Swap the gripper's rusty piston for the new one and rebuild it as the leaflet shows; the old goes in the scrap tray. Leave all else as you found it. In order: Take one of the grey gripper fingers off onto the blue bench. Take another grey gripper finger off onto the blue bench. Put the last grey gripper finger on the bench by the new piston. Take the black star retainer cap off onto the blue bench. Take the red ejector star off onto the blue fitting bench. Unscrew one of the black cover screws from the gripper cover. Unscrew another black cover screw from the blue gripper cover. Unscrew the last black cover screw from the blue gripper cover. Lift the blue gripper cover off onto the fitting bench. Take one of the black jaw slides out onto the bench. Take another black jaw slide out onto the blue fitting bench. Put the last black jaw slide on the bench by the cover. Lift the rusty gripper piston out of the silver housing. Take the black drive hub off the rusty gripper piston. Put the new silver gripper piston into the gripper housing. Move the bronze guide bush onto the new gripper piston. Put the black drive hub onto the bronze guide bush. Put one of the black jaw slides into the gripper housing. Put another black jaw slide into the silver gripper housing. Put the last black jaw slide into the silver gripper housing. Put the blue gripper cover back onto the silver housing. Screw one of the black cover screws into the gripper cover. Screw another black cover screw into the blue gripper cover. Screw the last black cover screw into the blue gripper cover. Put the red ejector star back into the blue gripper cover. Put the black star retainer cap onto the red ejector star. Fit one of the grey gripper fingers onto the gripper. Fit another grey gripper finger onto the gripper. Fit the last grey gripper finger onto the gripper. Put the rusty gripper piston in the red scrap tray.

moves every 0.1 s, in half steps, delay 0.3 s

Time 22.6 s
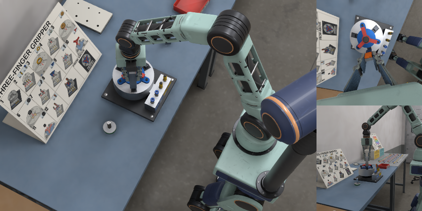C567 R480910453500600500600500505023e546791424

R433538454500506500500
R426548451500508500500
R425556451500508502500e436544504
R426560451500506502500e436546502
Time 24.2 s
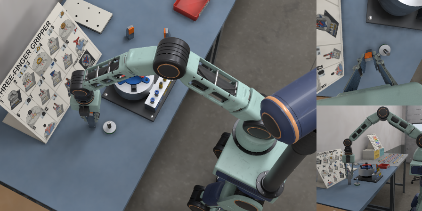C567 R442944427501600500600499492023e511819420

R500502500500500500519
hold
R500500500
hold
R500496500
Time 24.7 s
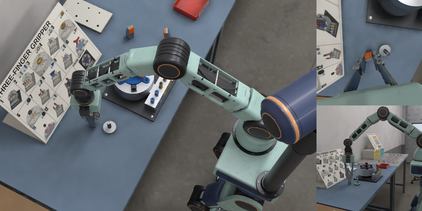C567 R442944427500600500600500492026e511819420

R500482500
R500464500
R500448500
R502444502
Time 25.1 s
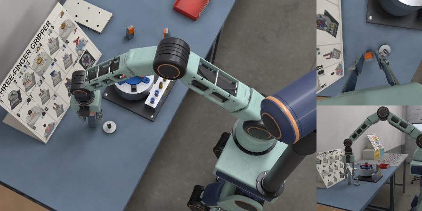C567 R442944427500600500600500492042e511819420

R511446511500502500500
R524454524
R541458543500504500500
R556458556500506498503
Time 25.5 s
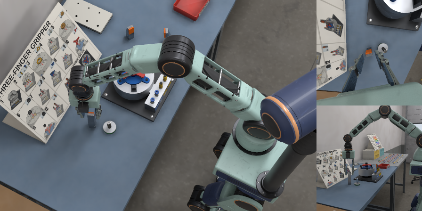C567 R442934427500600500600500493043e514814419

R565460566500508498500
R567466568500508498496e554466526
R567470570498506500500
R569472571498506500500
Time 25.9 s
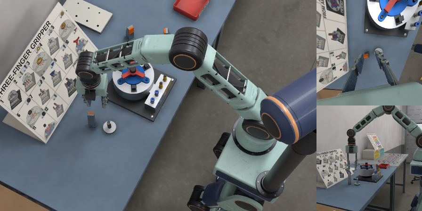C567 R450924436500600501599500489045e523806422

R571476571500506498500
R569482569502506498500
R560492562500506498500
R550502551500504498500
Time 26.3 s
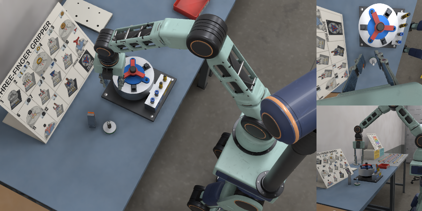C567 R465917451499600500599500484041e535798427

R532520534500502498500
R515532517
R506534506
R500528502502502500500
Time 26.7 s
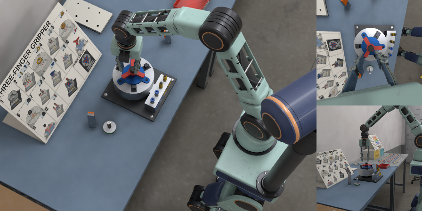C567 R478915464500600500598500480041e542795430

R500514498
R500504498500500500500
hold
R500500500500500500460
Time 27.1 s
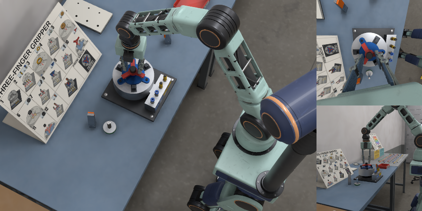C567 R480922467501600500598499480041e540797432

hold
hold
hold
hold
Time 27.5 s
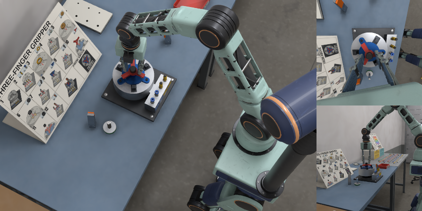C567 R480922466501600500598499479038e540797432

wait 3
R498492500
R498482500
R498464500
R500458502
